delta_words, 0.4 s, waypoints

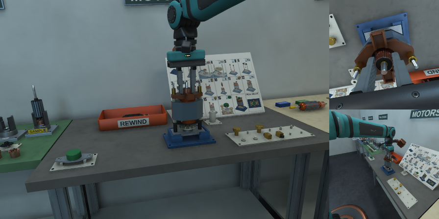R 64 135 690, 0 100 0, -99 0 -17, 28. Base. Camera 313, -2 28 96, 100 6 0

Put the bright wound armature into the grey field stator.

R down 1 tipaway 0 open 15 B500500500
